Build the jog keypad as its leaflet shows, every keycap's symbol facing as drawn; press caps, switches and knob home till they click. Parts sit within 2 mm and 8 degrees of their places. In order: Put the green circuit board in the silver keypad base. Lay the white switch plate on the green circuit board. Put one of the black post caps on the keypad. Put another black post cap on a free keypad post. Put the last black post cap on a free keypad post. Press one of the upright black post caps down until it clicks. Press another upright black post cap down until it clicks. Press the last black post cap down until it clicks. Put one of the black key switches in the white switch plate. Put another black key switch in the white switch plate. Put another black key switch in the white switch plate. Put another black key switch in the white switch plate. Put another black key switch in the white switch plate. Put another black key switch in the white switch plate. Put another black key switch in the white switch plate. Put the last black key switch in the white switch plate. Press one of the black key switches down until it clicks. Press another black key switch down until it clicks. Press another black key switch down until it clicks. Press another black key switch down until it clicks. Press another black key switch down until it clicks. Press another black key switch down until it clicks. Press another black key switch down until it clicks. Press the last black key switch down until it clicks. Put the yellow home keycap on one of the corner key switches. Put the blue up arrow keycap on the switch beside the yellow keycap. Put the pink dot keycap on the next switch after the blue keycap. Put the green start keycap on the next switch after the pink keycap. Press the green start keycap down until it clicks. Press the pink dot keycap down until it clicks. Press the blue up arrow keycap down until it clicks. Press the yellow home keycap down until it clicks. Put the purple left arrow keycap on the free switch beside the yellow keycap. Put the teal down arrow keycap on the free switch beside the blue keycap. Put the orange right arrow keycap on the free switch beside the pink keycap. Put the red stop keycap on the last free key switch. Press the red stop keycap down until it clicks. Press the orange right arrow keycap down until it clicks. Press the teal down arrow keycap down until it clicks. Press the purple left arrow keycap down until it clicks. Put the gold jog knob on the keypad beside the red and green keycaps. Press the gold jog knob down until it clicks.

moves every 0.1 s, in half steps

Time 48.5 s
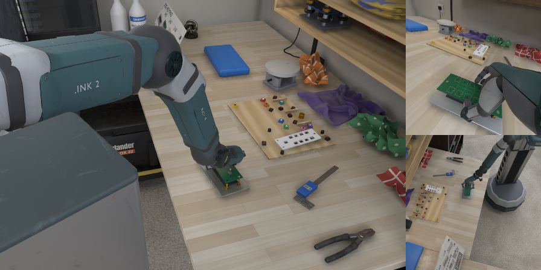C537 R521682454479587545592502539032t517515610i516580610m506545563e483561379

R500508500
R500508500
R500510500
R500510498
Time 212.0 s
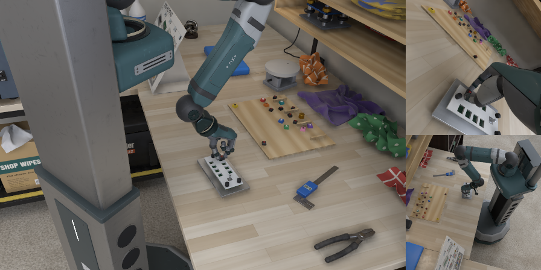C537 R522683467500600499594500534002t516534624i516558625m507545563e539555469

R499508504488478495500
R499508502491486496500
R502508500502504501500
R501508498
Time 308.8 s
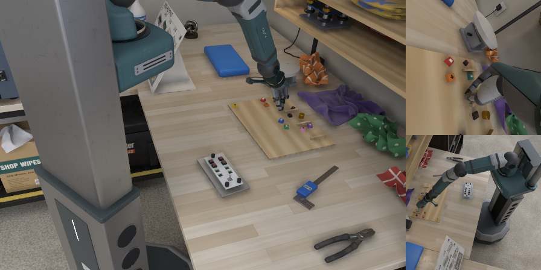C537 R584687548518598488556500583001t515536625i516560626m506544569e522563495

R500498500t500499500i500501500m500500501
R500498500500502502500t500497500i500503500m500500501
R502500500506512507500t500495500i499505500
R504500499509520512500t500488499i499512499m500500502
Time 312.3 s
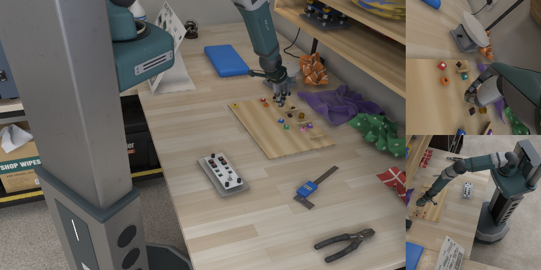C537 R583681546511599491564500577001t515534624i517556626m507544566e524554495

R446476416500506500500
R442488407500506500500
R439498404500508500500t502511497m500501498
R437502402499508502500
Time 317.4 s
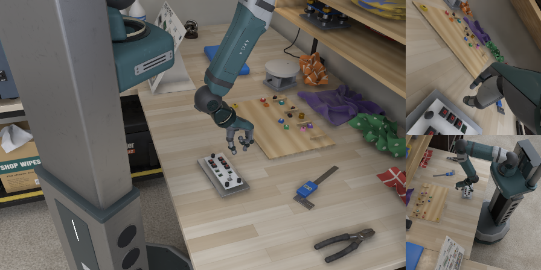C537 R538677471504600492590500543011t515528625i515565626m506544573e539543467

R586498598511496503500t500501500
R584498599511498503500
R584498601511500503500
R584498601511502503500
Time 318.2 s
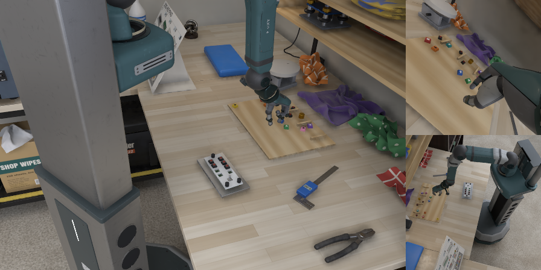C537 R572678511497600506591500541011t515529625i515565626m506544574e532539482

R584500599511508503500
R581502593509508504500
R567510578509506504500
R549516558507504502500
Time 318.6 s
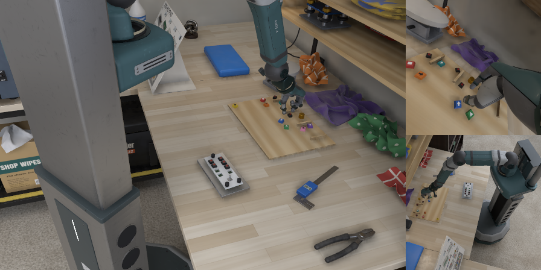C537 R587679529494599513593501536011t515529625i515565626m506544574e531548486

R528516532
R516508517502502500500
hold
hold
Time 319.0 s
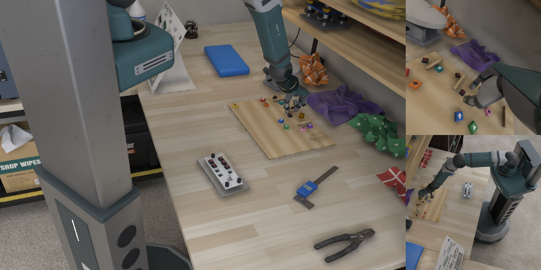C537 R591681532494599514593501536011t515529625i515565626m506544574e530553487

hold
R501514512500498500500t500497500i500502500
R503526522
R500532518500498500500
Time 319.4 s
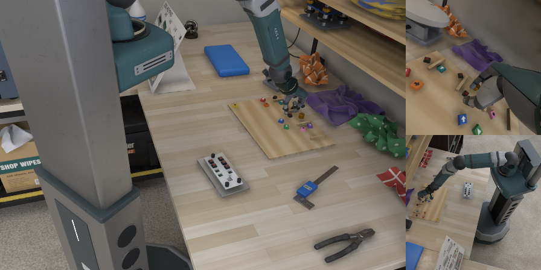C537 R591684535494599514593501537014t515526625i516567626m506544574e529557487

R500526508
R500516500
hold
hold
hold
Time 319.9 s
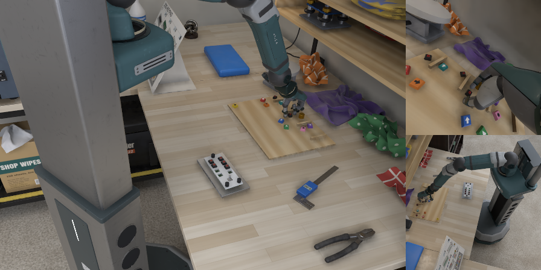C537 R591687535494599514593500537015t515526625i516567626m506544574e529561487

Rt500507500i500494500
hold
Ri500494500
Rt500506500i500493500
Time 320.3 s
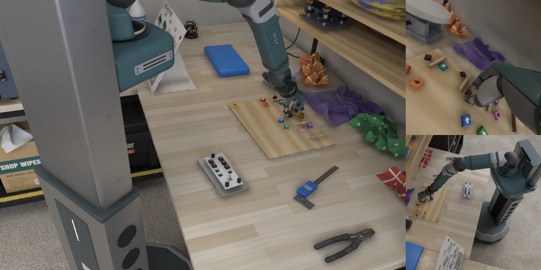C537 R591687535494599514593500537005t515532625i516561626m506544574e529561487

Rt500505500i500494500
Rt500505500i501493500
Rt500503499i501496499
Rt500504498i501495498m500500498
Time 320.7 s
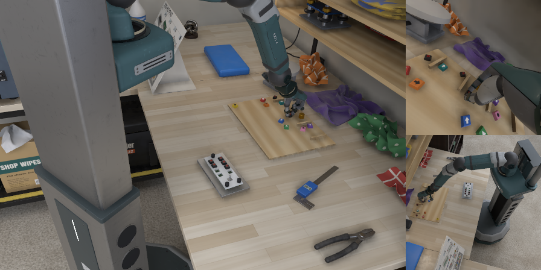C537 R591687535494599514593500537002t515534625i516558627m506544574e529561487

Rt500505498m500500497
R500500498m500500497
R500500492t501504499m500500497
R502500483500502500500
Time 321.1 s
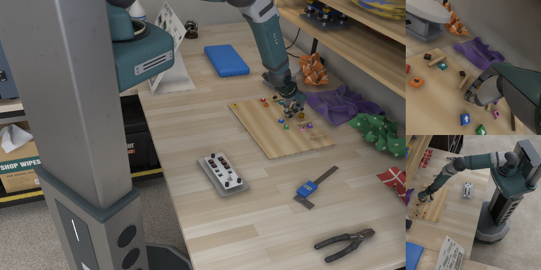C537 R591687534494599514593500537002t515534625i516558626m506544570e529561487

R502500483
R501500489500502500500
hold
R500500500
Rm500500498
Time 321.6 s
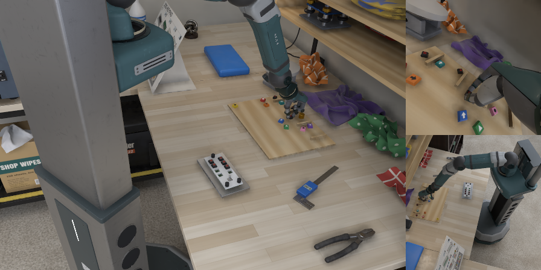C537 R591687532494599514593500535002t515534625i516558626m506544570e529560486

R500500502495494497500
R500500502488480493500
R499500504479468489500
R497500505476460487500
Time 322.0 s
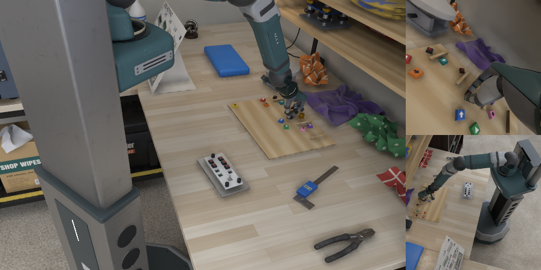C537 R591687532497600506588500547002t515534625i516558626m506544568e529560487

R495500505475458483500
R495500505475456481500
R495502505477458481500
R495502503481464480500
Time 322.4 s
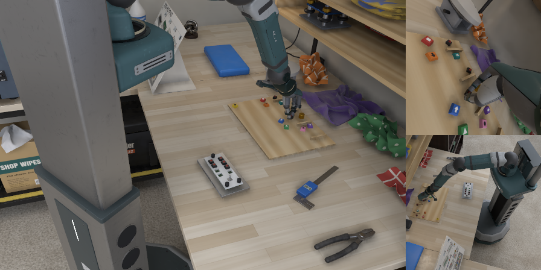C537 R591687533508599491573500569002t515534625i516558626m506544568e528560488

R496502501488474484500
hold
R500502500498496499500
hold
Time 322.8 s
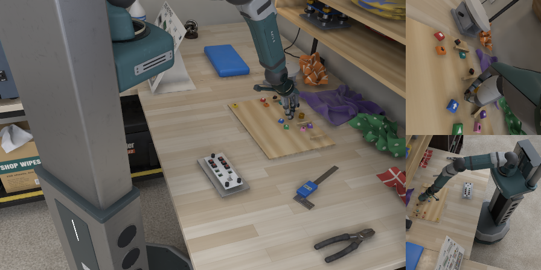C537 R591687533519597485561500579002t515534625i516558626m506544568e528560489

hold
R498498500t500502499i500498499
Rt500501500i500500501
R500498500t500498500i500502500
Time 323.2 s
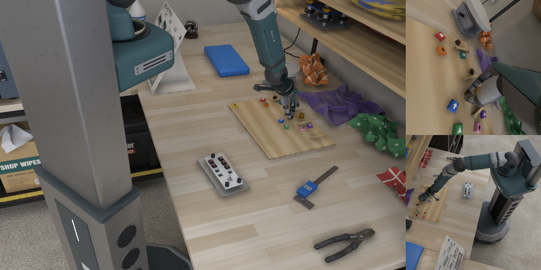C537 R591687533519597485561500579002t515534625i516558626m506544568e528560489

R502498500500502502500t500496500i500504500
R504500499506512507500t500489500i499511499m500500502
R504500499511522512500i499512499m500499503
R502500500509518510500t500494500i499508500m500499504
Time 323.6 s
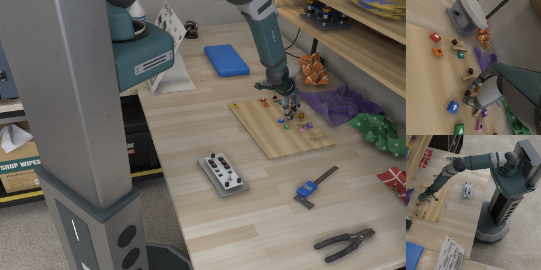C537 R591687533513598488567500574015t515525625i515567626m506544569e528560489

Ri500503500m500499503
Rm500500502
Rm500500502
Rt500507500i500494500m500501502
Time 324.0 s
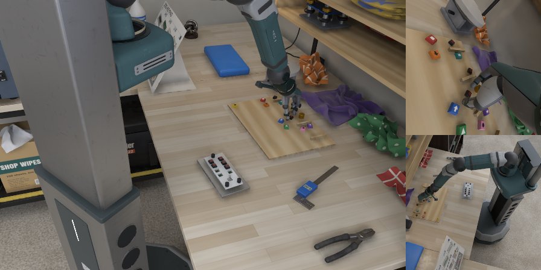C537 R591687533511599489569500572018t515524625i515570626m506543573e528560489

R500502500t500506500
Rt500506500i500494500
R500502500t500505500i500494500
Rt500505500i500494500
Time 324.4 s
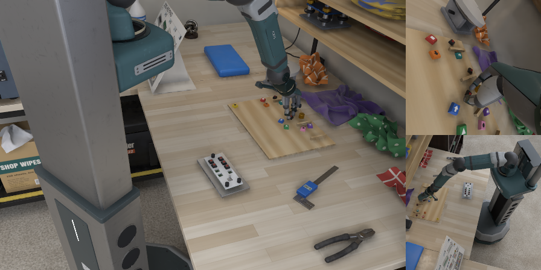C537 R591687533511599489569500572007t515531625i515562626m506544574e528560489

Rt500505500i501494500
Rt500505500i501493500
Ri501497500
Rt500504498i500495498
